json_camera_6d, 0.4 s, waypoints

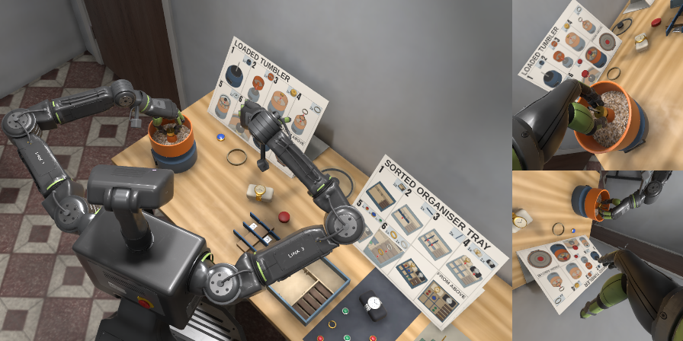R 33 -146 1527, 52 -22 83, -85 -15 50, 96, tips 15 -12 123, 21 106 124, 4 106 125, -13 107 122, -28 104 102. L -275 -129 1778, 4 55 83, -97 24 -11, 20, tips 15 -28 124, 24 -62 126, 6 -64 125, -10 -43 56, -22 -42 51. Base. Camera 1522, -1 -58 -82
{"right": {"position": [0.033, -0.146, 1.527], "rotation": [-0.014, 0.964, 0.266, -0.854, -0.150, 0.499], "gripper": 0.096, "thumb": [0.015, -0.012, 0.123], "index": [0.021, 0.106, 0.124], "middle": [0.004, 0.106, 0.125], "ring": [-0.013, 0.107, 0.122], "little": [-0.028, 0.104, 0.102]}, "left": {"position": [-0.275, -0.129, 1.778], "rotation": [0.255, 0.798, -0.545, -0.966, 0.236, -0.106], "gripper": 0.020, "thumb": [0.015, -0.028, 0.124], "index": [0.024, -0.062, 0.126], "middle": [0.006, -0.064, 0.125], "ring": [-0.010, -0.043, 0.056], "little": [-0.022, -0.042, 0.051]}, "base": [0.000, 0.000, 0.000]}

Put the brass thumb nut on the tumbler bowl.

{"right": {"position": [0.033, -0.146, 1.527], "rotation": [-0.014, 0.964, 0.266, -0.853, -0.150, 0.499], "gripper": 0.096, "thumb": [0.015, -0.012, 0.123], "index": [0.021, 0.106, 0.124], "middle": [0.004, 0.106, 0.125], "ring": [-0.013, 0.107, 0.122], "little": [-0.028, 0.104, 0.102]}, "left": {"position": [-0.278, -0.127, 1.778], "rotation": [-0.253, 0.798, -0.547, -0.966, -0.178, 0.187], "gripper": 0.005, "thumb": [0.016, -0.042, 0.120], "index": [0.022, -0.053, 0.122], "middle": [0.006, -0.053, 0.121], "ring": [-0.010, -0.043, 0.056], "little": [-0.021, -0.042, 0.051]}, "base": [0.000, 0.000, 0.000]}
